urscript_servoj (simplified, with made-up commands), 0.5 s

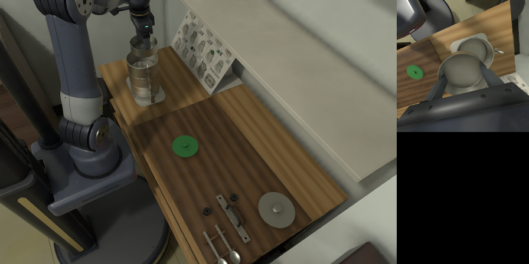R joints -42 19 84 0 77 46, 370 276 273, 0 0 -100, 8 100 0, 81. Torso joints 453. Base. Camera 69 -564 907, 35 48 -80, 86 -51 7
servoj([-0.7270, 0.3385, 1.4604, -0.0021, 1.3385, 0.8085])
rq_move(68)
set_torso([0.453])
set_base([0.000, 0.000, 0.0000])

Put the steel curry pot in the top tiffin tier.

servoj([-0.7938, 0.4914, 1.4890, 0.0029, 1.1528, 0.8734])
rq_move(42)
set_base([0.000, 0.000, 0.0001])
